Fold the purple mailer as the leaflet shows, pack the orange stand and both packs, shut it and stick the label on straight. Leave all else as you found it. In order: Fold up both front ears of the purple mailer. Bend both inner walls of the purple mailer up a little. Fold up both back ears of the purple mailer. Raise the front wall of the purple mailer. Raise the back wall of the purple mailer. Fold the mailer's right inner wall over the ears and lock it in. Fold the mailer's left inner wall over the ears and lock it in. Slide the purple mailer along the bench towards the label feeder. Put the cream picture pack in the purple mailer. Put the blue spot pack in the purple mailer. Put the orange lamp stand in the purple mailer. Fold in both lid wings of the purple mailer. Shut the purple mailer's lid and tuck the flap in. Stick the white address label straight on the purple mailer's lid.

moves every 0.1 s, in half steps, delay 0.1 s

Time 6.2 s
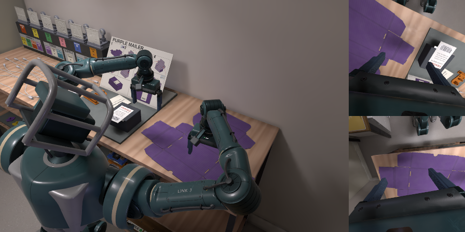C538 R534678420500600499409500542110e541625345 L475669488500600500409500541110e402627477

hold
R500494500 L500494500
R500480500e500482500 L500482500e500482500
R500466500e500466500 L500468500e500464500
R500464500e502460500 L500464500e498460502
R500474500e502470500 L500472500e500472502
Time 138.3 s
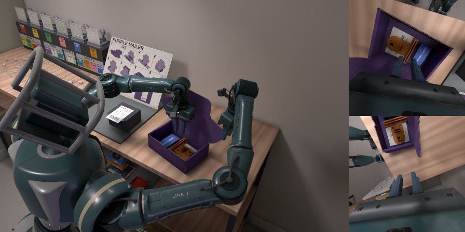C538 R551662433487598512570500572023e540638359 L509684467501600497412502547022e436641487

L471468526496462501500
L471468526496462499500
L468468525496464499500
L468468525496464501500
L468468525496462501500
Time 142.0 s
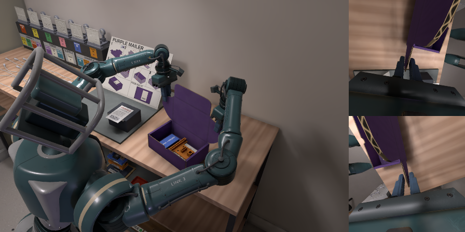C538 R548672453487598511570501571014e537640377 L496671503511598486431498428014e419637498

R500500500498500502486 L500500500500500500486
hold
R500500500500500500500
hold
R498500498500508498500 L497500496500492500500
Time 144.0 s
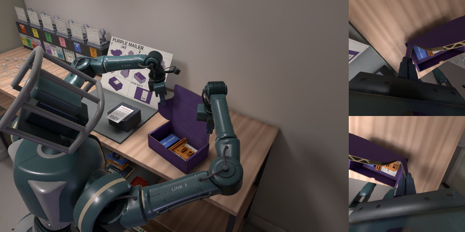C538 R538672449503598517598500481002e539637367 L493671493517598504522500402002e411632500

R487500505500538500500 L505500487500462500500
R487500505500536500500 L505500487500464500500
R487500505500536500500 L505500487498464500500
R489500506500538500500 L508500488498462500500
R489500508500538500500 L508500488498462502500
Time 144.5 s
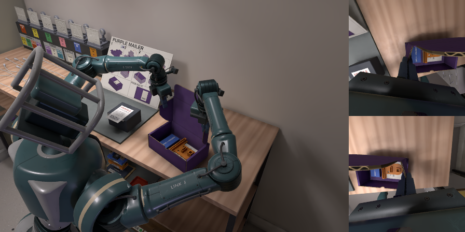C538 R535672451509598515586500449002e538635369 L494671490515598510554500416002e414629498

R489500508500536500500 L508500488498464502500
R489502508502536498500 L508500488500464500500
R489502508504534497500 L508502488502466498500
R493506504511526492500 L504506491509474492500
R494512499519512482500e505494473 L499512494517488482500
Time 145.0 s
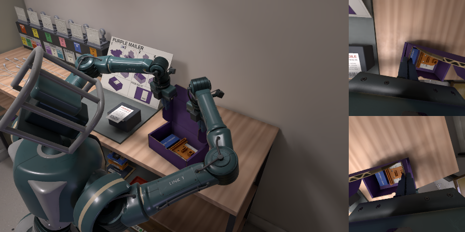C538 R532672452516598514567500425002e537633372 L496671487514598517577500436002e416627495

R495518497525504474500 L495518495524498477500e466490511
R497520496527502474500 L495520497525500474500e467488509
R499522496525500474500 L498522498523500475500
R500524498525500472500 L498524500525500474500
R500526500527502472500 L498526500525500474500
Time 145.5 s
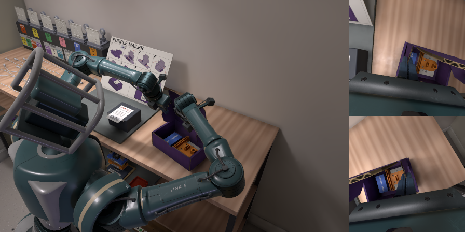C538 R531677452537585537566503425002e539635362 L495676486535585539577497436002e409625497

R502528500527502472500 L498528502525500474500
R504528501527502472500 L500530502525500474500
R507530503525502472500 L503532504523498475500
R509530504525502472500 L503532505523498475500
R509532506525502472500 L506534507523500475500
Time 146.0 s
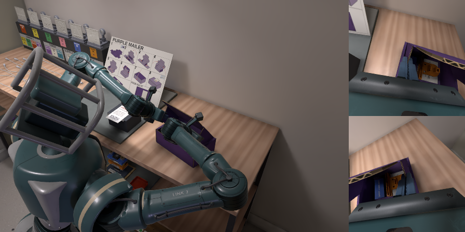C538 R531685452555562556568506427002e541642358 L496684487553562558576495435002e410628499

R507524505520502480500 L503526505518500480500e516518501
R505512503510502490500
L500504500500500498500
hold
hold
R504500501500502498516 L500502500
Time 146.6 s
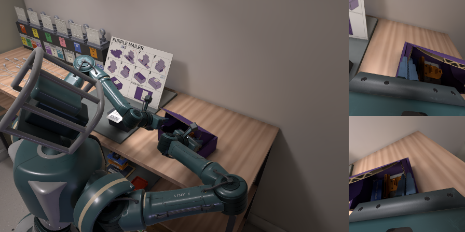C538 R532688453560552561568507427002e542646359 L496687487559551563575494435002e413630498

hold
hold
hold
R498500500
hold
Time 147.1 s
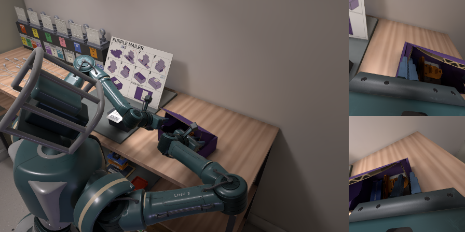C538 R532688453561551560568506427018e542646359 L496687487558551563576494435002e412630498

R490490490500500502500e499488494
R472476471e498480488
R474472462502500508504e500486469
R493480467502498520500e501494445
R513490475504496530500
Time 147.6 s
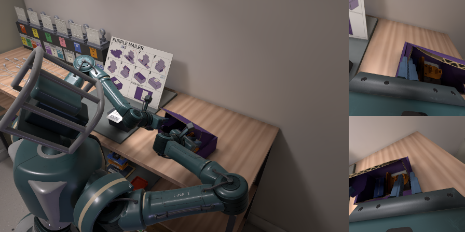C538 R528684447558553561567510427022e542643353 L496687487559551563575494435002e412630499

R520492478505494536500
R520494480505494536500
R520494480505494536500
R521494482503494536500
R521494482503494536500
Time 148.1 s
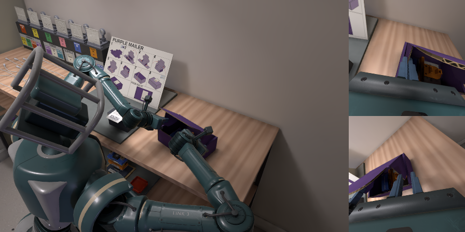C538 R533682441536566566564534431022e540647333 L496687487559551563575494435002e412630499

R517492484505494536500
R514492487506494538500
R508492490506494538500
R503492493505494536500
R498492498503494536500
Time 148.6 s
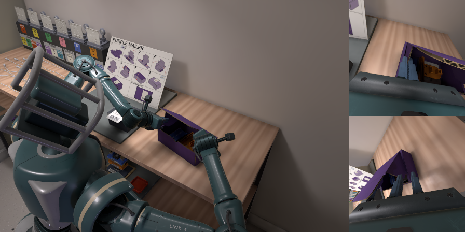C538 R536679437509571570552557436022e537650324 L496687487559551563575494435002e412630499

R495492503503494536500
R493492506505494536500
R491492506505494536500
R491490504503494536500
R491490504503494536500
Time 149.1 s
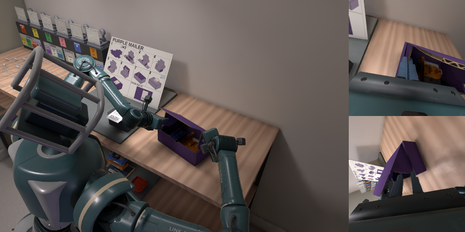C538 R535677438482566573533574441022e538652324 L496687487559551563575494435002e412630499

R491488506505494536500e504504507
R491490506505494536500e504506509
R493488506505494536500e504510511
R493488504505494536500e504514511
R495486503505494536500e504512511
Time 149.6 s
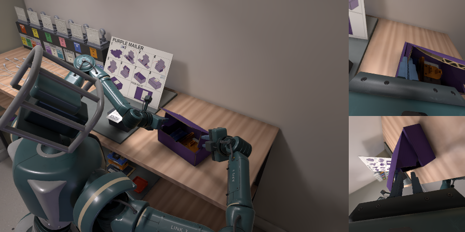C538 R533674439460555574512583445022e538653326 L496687487559551563575494435002e413630499

R495486505505494536500e502510510
R493486506505494536500
R495486505503496536500
R495486503504494538500
R495486503506494538500
